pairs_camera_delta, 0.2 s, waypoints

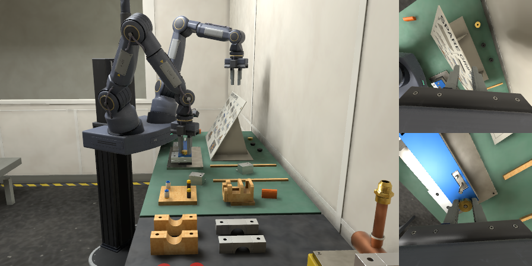R -60 74 1306, 0 97 24, 91 10 -40, 26. L 185 -257 1596, 0 97 24, 88 11 -46, 25. Base. Camera 449, 0 -97 -24

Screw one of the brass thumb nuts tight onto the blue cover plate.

R: position x=+0 y=+0 z=+0 rotation rx=+0.0 ry=+27.4 rz=+6.7 grip=-26 | L: position x=+0 y=+0 z=+0 rotation rx=+0.0 ry=+0.0 rz=+0.0 | base forward=+0 left=+0 turn_left=+0.0
